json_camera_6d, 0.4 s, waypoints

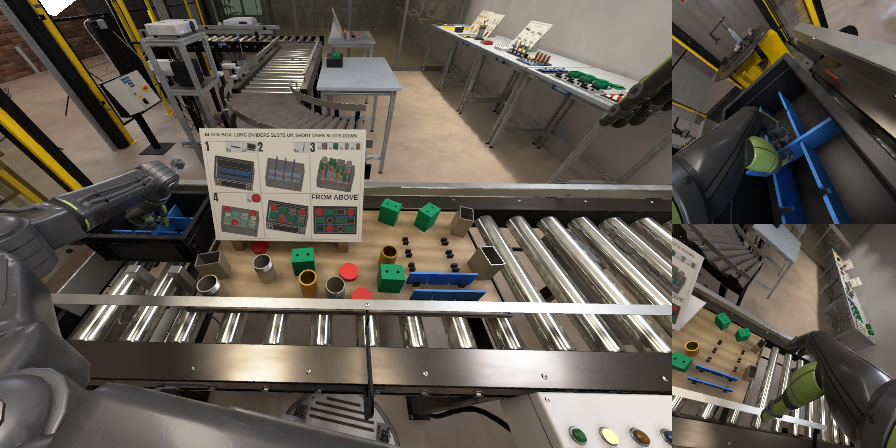R 355 -98 254, 0 68 73, 18 -72 67, 96, tips 15 -12 123, 21 106 124, 4 106 125, -13 107 122, -28 104 102. L -545 0 701, -5 67 74, 100 6 0, 1, tips 15 -39 124, 24 -55 125, 6 -54 125, -10 -43 56, -22 -42 51. Base. Head 10 47. Camera 555, 0 -68 -73
{"right": {"position": [0.355, -0.098, 0.254], "rotation": [-0.985, -0.128, 0.119, 0.175, -0.719, 0.672], "gripper": 0.096, "thumb": [0.015, -0.012, 0.123], "index": [0.021, 0.106, 0.124], "middle": [0.004, 0.106, 0.125], "ring": [-0.013, 0.107, 0.122], "little": [-0.028, 0.104, 0.102]}, "left": {"position": [-0.545, 0.000, 0.701], "rotation": [0.046, -0.738, 0.674, 0.998, 0.065, 0.003], "gripper": 0.001, "thumb": [0.015, -0.039, 0.124], "index": [0.024, -0.055, 0.125], "middle": [0.006, -0.054, 0.125], "ring": [-0.010, -0.043, 0.056], "little": [-0.022, -0.042, 0.051]}, "base": [0.000, 0.000, 0.000], "head": [0.175, 0.819]}

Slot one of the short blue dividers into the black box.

{"right": {"position": [0.356, -0.098, 0.253], "rotation": [-0.985, -0.129, 0.119, 0.175, -0.719, 0.672], "gripper": 0.096, "thumb": [0.015, -0.012, 0.123], "index": [0.021, 0.106, 0.124], "middle": [0.004, 0.106, 0.125], "ring": [-0.013, 0.107, 0.122], "little": [-0.028, 0.104, 0.102]}, "left": {"position": [-0.544, 0.002, 0.703], "rotation": [0.047, -0.738, 0.673, 0.998, 0.065, 0.002], "gripper": 0.002, "thumb": [0.015, -0.037, 0.124], "index": [0.024, -0.057, 0.125], "middle": [0.006, -0.056, 0.125], "ring": [-0.011, -0.042, 0.056], "little": [-0.022, -0.042, 0.051]}, "base": [0.000, 0.000, 0.000], "head": [0.175, 0.819]}
